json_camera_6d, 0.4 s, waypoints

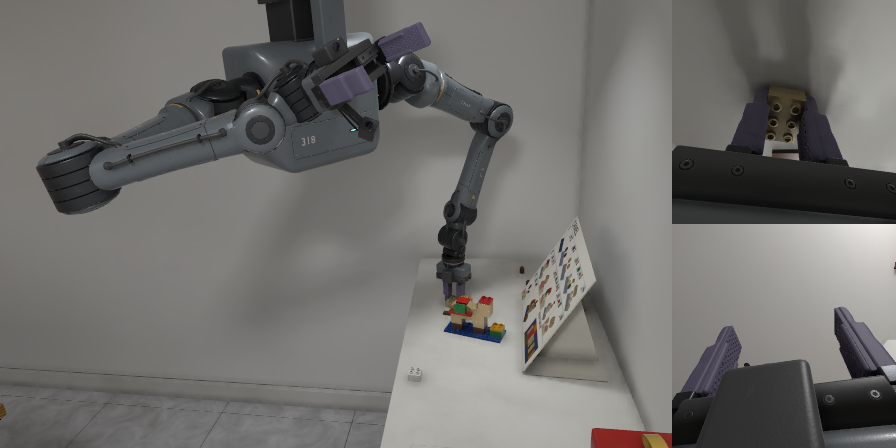R 62 -190 629, 53 1 -85, -67 61 -42, 94. L 369 235 1709, 10 94 34, 78 14 -61, 31. Base. Camera 848, -10 -94 -34
{"right": {"position": [0.062, -0.190, 0.629], "rotation": [-0.512, -0.794, -0.328, -0.674, 0.608, -0.420], "gripper": 0.094}, "left": {"position": [0.369, 0.235, 1.709], "rotation": [0.621, -0.321, 0.715, 0.778, 0.139, -0.613], "gripper": 0.031}, "base": [0.000, 0.000, 0.000]}

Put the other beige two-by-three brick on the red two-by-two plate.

{"right": {"position": [0.062, -0.190, 0.629], "rotation": [-0.512, -0.794, -0.328, -0.674, 0.608, -0.420], "gripper": 0.094}, "left": {"position": [0.368, 0.215, 1.697], "rotation": [0.580, -0.328, 0.746, 0.809, 0.122, -0.575], "gripper": 0.001}, "base": [0.000, 0.000, 0.000]}
